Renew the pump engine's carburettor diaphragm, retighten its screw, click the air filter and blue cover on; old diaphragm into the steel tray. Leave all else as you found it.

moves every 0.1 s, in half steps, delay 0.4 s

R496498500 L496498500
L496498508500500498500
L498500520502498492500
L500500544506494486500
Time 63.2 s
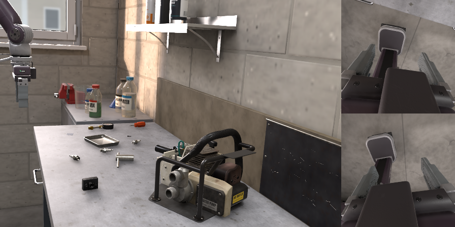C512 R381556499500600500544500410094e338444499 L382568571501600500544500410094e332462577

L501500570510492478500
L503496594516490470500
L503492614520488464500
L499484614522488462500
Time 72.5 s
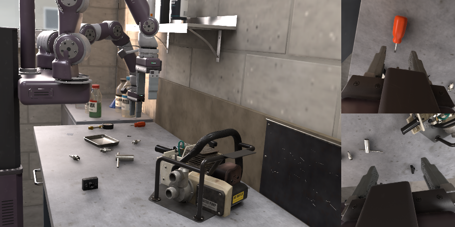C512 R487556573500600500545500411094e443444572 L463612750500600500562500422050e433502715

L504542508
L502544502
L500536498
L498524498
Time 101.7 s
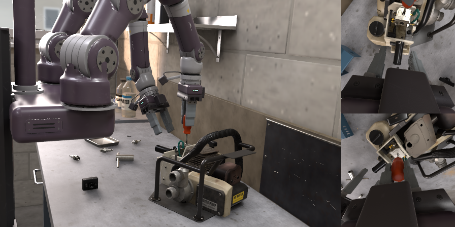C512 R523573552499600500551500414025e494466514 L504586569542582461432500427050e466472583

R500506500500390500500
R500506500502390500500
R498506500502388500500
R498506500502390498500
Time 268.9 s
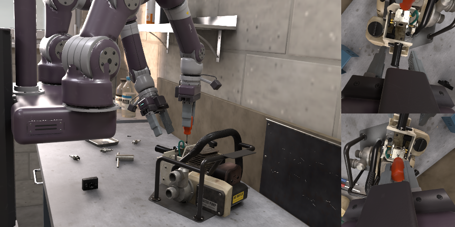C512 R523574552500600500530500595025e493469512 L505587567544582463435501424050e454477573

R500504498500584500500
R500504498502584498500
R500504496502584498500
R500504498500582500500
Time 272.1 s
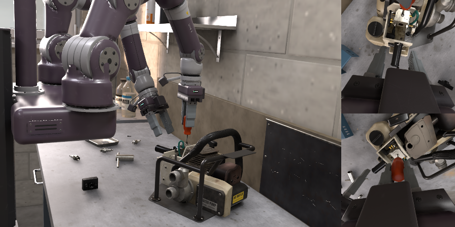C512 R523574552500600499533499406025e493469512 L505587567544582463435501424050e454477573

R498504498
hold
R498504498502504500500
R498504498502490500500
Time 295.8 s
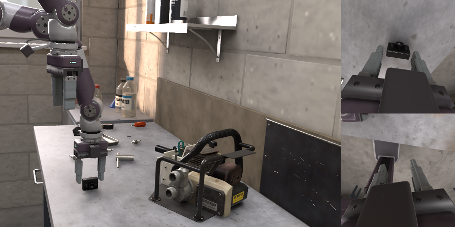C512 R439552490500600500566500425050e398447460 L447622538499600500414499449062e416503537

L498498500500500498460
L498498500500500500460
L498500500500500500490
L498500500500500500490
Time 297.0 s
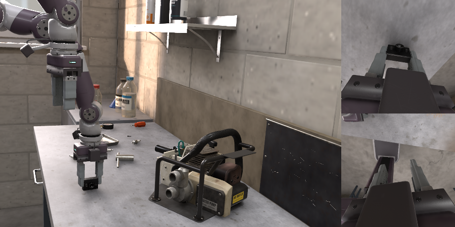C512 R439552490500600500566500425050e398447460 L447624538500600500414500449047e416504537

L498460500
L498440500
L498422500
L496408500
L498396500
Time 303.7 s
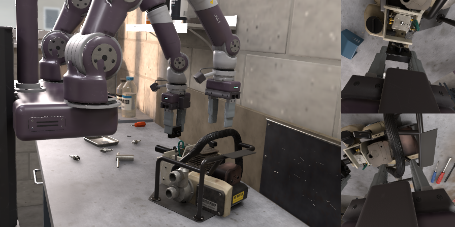C512 R545567528500600500567500426050e502465498 L512584561500600500433500426047e473468557

R498524498 L506528494
R496514500 L504524494
R496506500502500500460 L500520496
R498500500502500500460 L498516498
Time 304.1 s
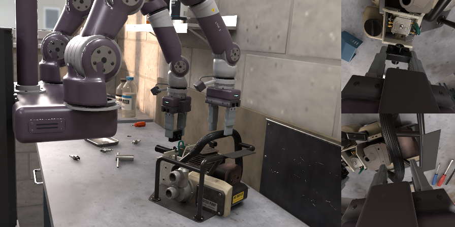C512 R546574527500600500567500426050e506469499 L514588560500600500433499425047e476472557

R498498498500502498460 L498512498
R498498500500500498477 L498508500
L498504500
L498502500
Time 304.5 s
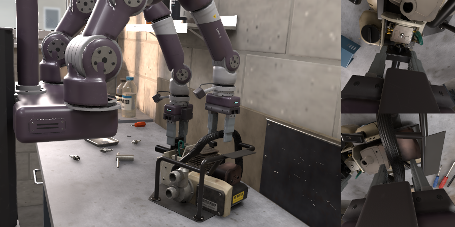C512 R546577527500600500567500426030e506470499 L515593559500600499433499425047e479476556

hold
L498500500
hold
hold
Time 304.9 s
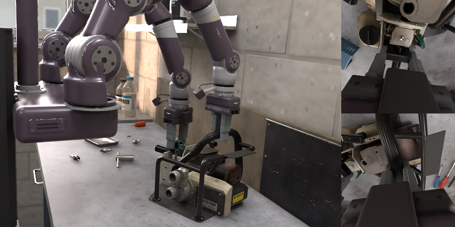C512 R546577527500600500566500425023e506470499 L515595559500600499433500425047e480477556

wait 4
R498498502
hold
R498498502500498500500
hold
hold
R496498502
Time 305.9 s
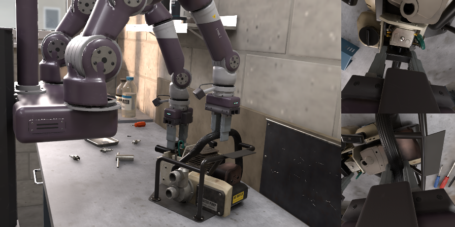C512 R546577527500600500566500425023e506470499 L515595559500600499433500425047e480478556

L496498500
R494500504
R492502506 L496500498
R492504506 L500500496
L502498496
L502498496
L504496492
L508496490
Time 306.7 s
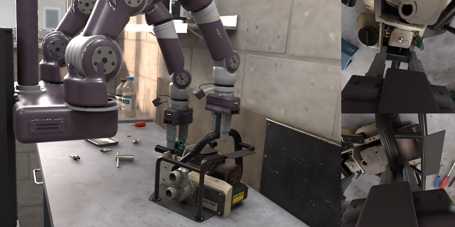C512 R546577527500600500566500425023e506470500 L515596558500600500433500425047e480478556

L512496486
L514496484
L516496482
hold
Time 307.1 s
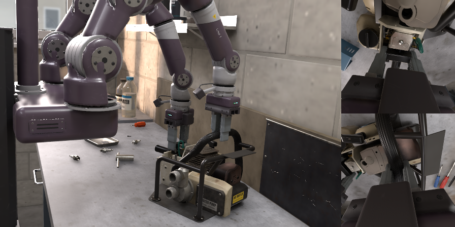C512 R546577527500600500566500425023e506470500 L516596558499600501434500425047e481478555

R490504508 L516496482
hold
hold
hold
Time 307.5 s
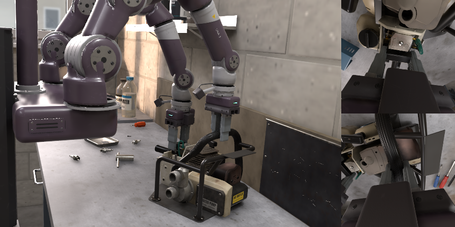C512 R546577527501600499566499425023e506470500 L516596558498600501434500425047e481479555

L512496484
L510496488
L504496492
L498496498
L496496500
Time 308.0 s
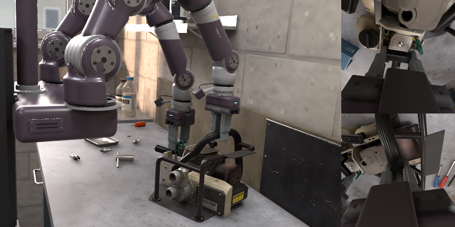C512 R546577527501600499566499425023e506470500 L516596557498600501434500425047e481479555

L494496502
L492496502
hold
hold
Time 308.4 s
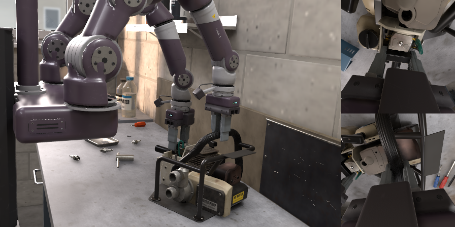C512 R546577527501600500566499425023e506470500 L516596557499600500433500425047e481478555

R494500504500498502527 L492496502498500498510
R496498500 L492496502498500498509
R498496500
L498498500
hold
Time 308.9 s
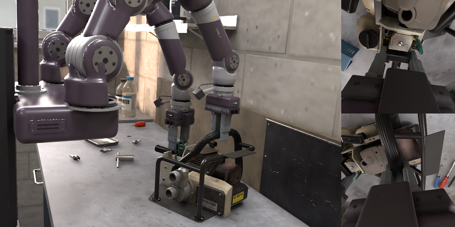C512 R546577527501600500566500425023e506470500 L516596558500600500433500425048e480478556

hold
hold
hold
hold
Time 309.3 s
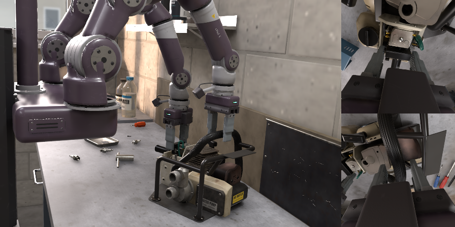C512 R546577527500600500567500425050e506470500 L515596558500600499434500425056e480478556

R496492500 L498492500
R498484500 L498484500
R498472500 L498472500
R498462500500498500500 L498460500
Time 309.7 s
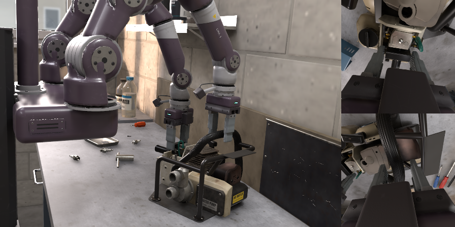C512 R546577527500600500567500425050e506470500 L515596558500600499434500425056e480478556

R496460500502490500500 L494454506500492500500
R496464502502478500540 L490456516500482502538
R498472504504466500540 L482468532500464502500
R498482506504454500529 L476482546502444500500
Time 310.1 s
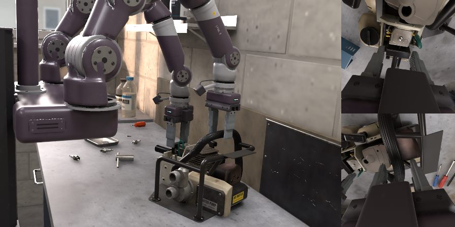C512 R546573527500600500567500426050e504467498 L515591558500600499433500425056e477474556

R496492508506446500500 L470496560502426500500
R496496508506440500500 L465506568502414500500
R496496506506440500500 L467514566500410500500
R496496506506440500500 L476518560500410500500
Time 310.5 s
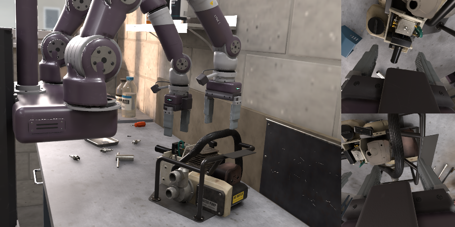C512 R546566527500600503580502440093e502464496 L513583563500600499450500413094e473468559

R496496506508440500500 L482522552502408502500
R494496504508440500500 L488526548502408502500
R494496504508440500500 L492526546502408500500
R496496504506440500500 L492526542502410500500
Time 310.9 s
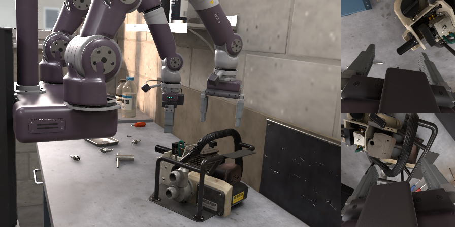C512 R545565529497600507598504482093e502464496 L506585577501600499513499401094e471469568

R496496506506440500500 L494526538502410500500
R494496506506442500500 L498526534502410500500
R494496504506448500500 L502528530500410500500
R496496502506454500500 L504528526500408500500
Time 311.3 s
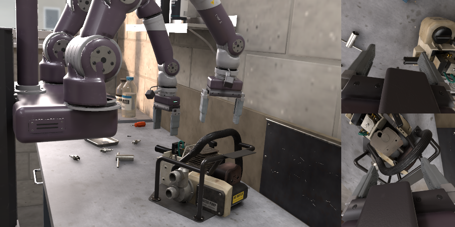C512 R544564531493599511596504528093e503464495 L504591588500600500574500432094e472474575

R496498500504468500500 L506526522500408500500
R496498500502482500500 L506526522500410498500
R496498500502492500500 L508526522502410498500
L510524520500410498500
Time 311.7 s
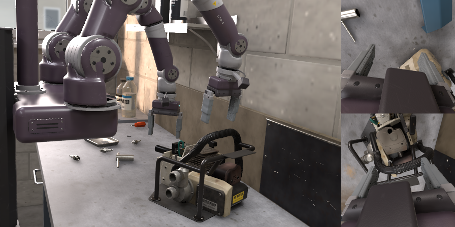C512 R544564532489599512576501565093e504465496 L504597596500600499600500495094e474480581

R498498498500500500500 L512520516500410498500
L516516516500410498500
L520514514500410498500
L522512512502412496500
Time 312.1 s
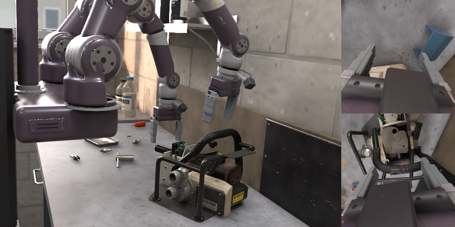C512 R544564532487598512567500574093e505465496 L506604601501600499580500560094e476486585

L526510514502422496500
L534508516500434496500
L544506518500452496500
L552504520502468498500
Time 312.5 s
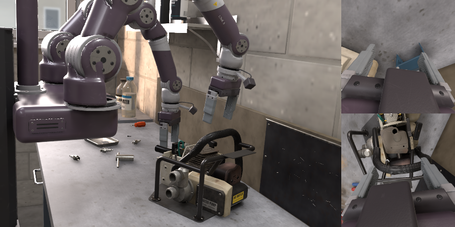C512 R544564532487598512567500574093e505465496 L510608604503600499523500597094e478490587

L550502520502480498500
L546500518502486496500
L532498512502492498500
L518498506500494498500
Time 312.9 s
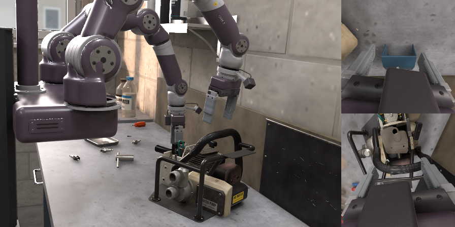C512 R544564532487598512567500574093e505465496 L519610608505600501478500598094e482496588

L506500502
hold
hold
hold
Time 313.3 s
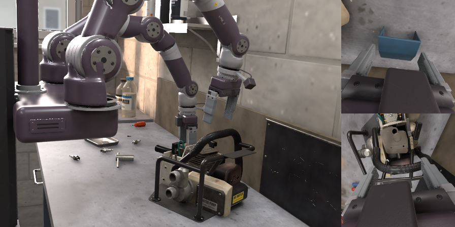C512 R544564532487598512567500574093e505465496 L528610612506600502469500595094e484501588

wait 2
R500500496
hold
R498498498
hold
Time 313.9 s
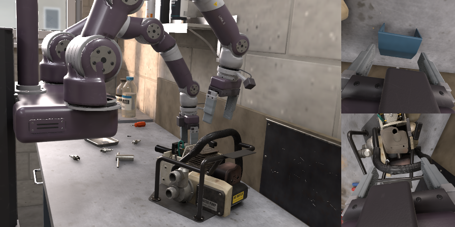C512 R544564532487598512567500574093e505465496 L528610612507600502468500595094e484501588

hold
L500504498
L500514498
L500528498502500500500
L500538498
L500538498
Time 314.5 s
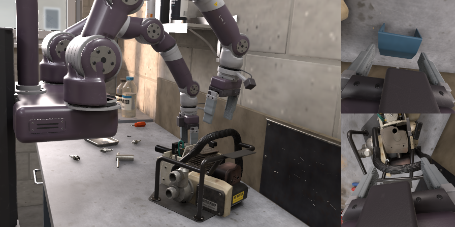C512 R544564532487598512567500574093e505465496 L528611612507600502468500595094e484501588

L500532500
L498520498
L498510498
L498504498
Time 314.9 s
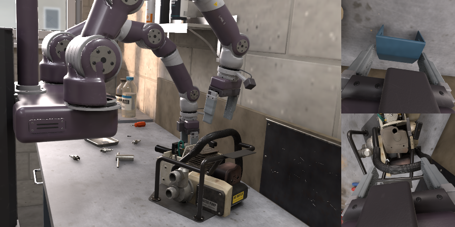C512 R544564532487598512567500574093e505465496 L529618612506600502468500595094e486508589

hold
hold
L498498500500502500460
L498498498500502500460
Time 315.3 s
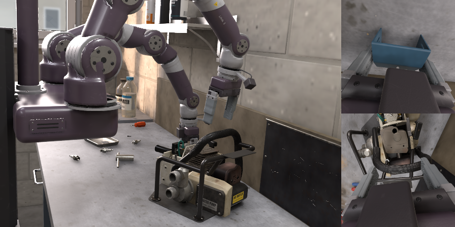C512 R544564532487598512567500574093e505465496 L529622612506600502468500595094e486511589

L498498498500500500460
L498498498500500500490
L498498498500500500490
L498498498500500500490
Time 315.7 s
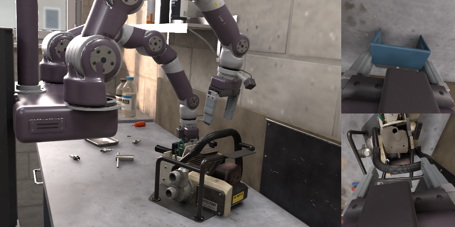C512 R544564532487598512567500574093e505465496 L529622612506600502469500595090e486511589

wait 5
L498492500
L496484498
L488474496500502498500
L478466492500506500500
L458462486500514500500
L440462480500522500500
L430464475498534502500
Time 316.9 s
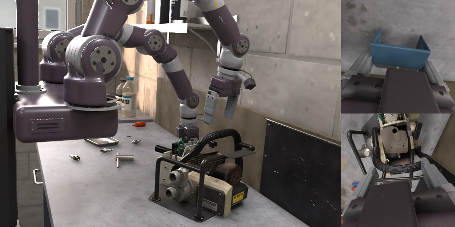C512 R544564532487598512567500574093e505465496 L528620612507600502469500595090e485508589

L430464475498548502500
L442464478498562502500
L458464480498574502500
L468462482500584502500
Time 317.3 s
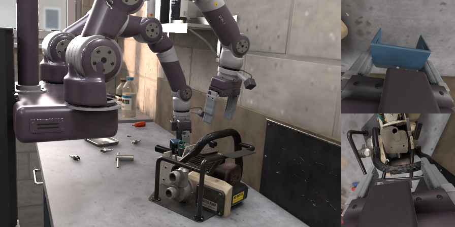C512 R544564532487598512567500574093e505465496 L519612609508600502482500598090e480495588

L474460482500590502500
L478460482498592502500
L480460482498592500500
L484462480498590500500
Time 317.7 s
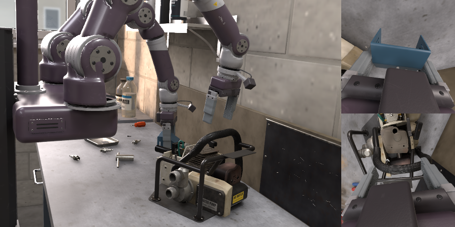C512 R544564532487598512567500574093e505465496 L507605605507600498531500595089e474485587

L490462476498592500500
L494462474498592500500
L496462472500590502500
L498464470500590502500
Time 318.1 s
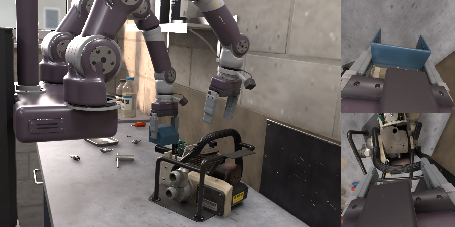C512 R544564532487598512567500574093e505465496 L503596601504600495585499553089e470478584

L500464470498590500500
L502466468498590500500
L504470464500590500500
L510476458500590500500
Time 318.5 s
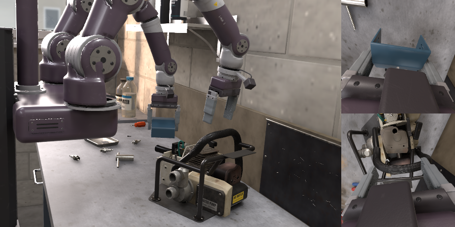C512 R544564532487598512567500574093e505465496 L502589595499600494599500486089e469473579

L516480454498590500500
L518482450498590500500
L518482448500590500500
L520484446500586500500
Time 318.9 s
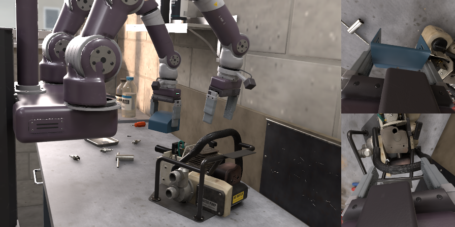C512 R544564532487598512567500574093e505465496 L503582588495600496567500426089e468468572

L522488444498580500500
L526492438498574500500
L529496434498568500500
L526498436500558500500
